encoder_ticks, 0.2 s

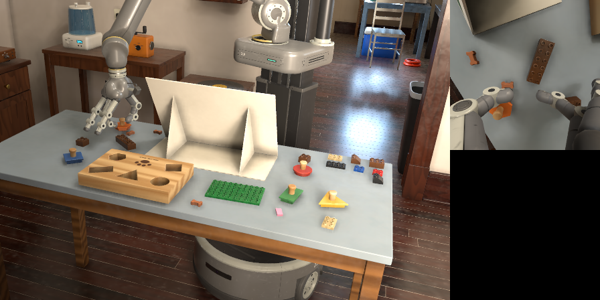R joints 37 52 5 99 -11 36 -42, 527 -286 55, 1 6 -100, 100 1 1, 40, tips 0 -33 158, 30 124 157, 0 31 160, -30 124 157. Torso joints 819. Camera 1523 977 677, -72 -57 -41, -64 77 5
2473,2637,2110,3175,1918,2457,1572,40,0,-33,158,30,124,157,0,31,160,-30,124,157,819

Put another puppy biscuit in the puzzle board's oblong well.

2502,2622,2107,3224,1936,2426,1582,40,0,-33,158,30,124,157,0,31,160,-30,124,158,819
